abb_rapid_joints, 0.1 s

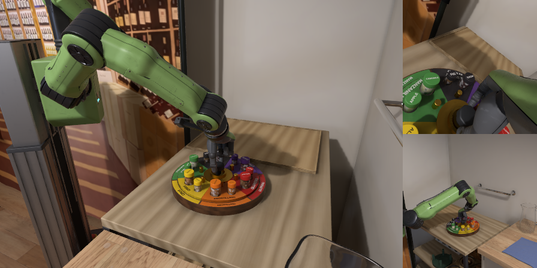R joints -40 129 88 42 86, 508 -370 72, 0 0 -100, 56 83 0, 24, tips 16 19 124, 15 73 126, 6 45 70, -10 42 62. Torso joints 621. Base. Camera 341 -1008 444, 17 91 -38, 98 -19 -2
MoveAbsJ [-39.8,128.9,88.1,41.6,86.3], vmax, fine, tool0;
g_MoveTo 24.4;
Set_thumb [16.4,19.5,124.0];
Set_index [14.7,73.2,125.5];
Set_middle [6.3,44.5,70.2];
Set_ring [-9.9,41.6,62.3];
Set_torso [621.4];
Set_base [0.0,0.0,0.0];

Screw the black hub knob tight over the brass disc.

MoveAbsJ [-39.7,128.9,88.2,41.5,86.3], vmax, fine, tool0;
g_MoveTo 23.2;
Set_thumb [15.1,20.3,124.0];
Set_index [14.5,73.3,125.5];
Set_middle [6.3,43.6,73.7];
Set_ring [-10.0,39.9,66.0];
Set_base [-0.1,0.0,0.0];
